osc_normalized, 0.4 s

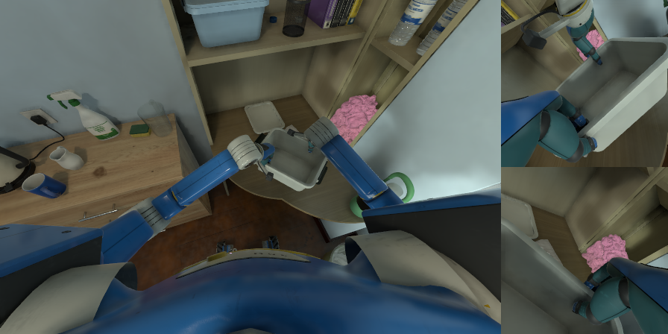R 506 -302 192, -1 0 -100, 73 -68 -1, 0, tips 16 40 123, 22 53 125, 5 53 125. L 452 -99 193, 1 -2 -100, -77 63 -2, 1, tips 15 -35 123, 20 -52 125, 3 -52 124. Base. Camera 121 -8 749, 50 -5 -86, -10 -99 0

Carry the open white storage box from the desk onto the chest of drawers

[0.177, 0.483, 0.062, 0.008, -0.006, 0.409, 1.00, 0.000, 0.000, 0.000, 0.000, 0.000, 0.000, 0.000, 0.000, 0.000, -0.120, 0.348, 0.068, -0.003, -0.003, 0.396, 1.00, 0.000, 0.000, 0.000, 0.000, 0.000, 0.000, 0.000, 0.000, 0.000, 0.000, 0.000, 0.000]
